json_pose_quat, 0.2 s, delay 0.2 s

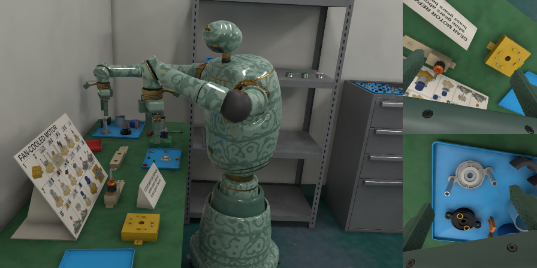R 568 -505 127, 0 0 -100, 6 -100 0, 96. L 480 287 269, 0 0 -100, 0 100 0, 110. Base. Camera 715 1390 672, -33 -88 -33, -94 33 5
{"right": {"position": [0.568, -0.505, 0.127], "rotation": [0.002, 1.000, 0.029, -0.002], "gripper": 0.096}, "left": {"position": [0.480, 0.287, 0.269], "rotation": [0.000, 0.001, -1.000, 0.000], "gripper": 0.110}, "base": [0.000, 0.000, 0.000]}

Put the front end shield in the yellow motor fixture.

{"right": {"position": [0.568, -0.506, 0.086]}, "base": [0.000, 0.000, 0.001]}
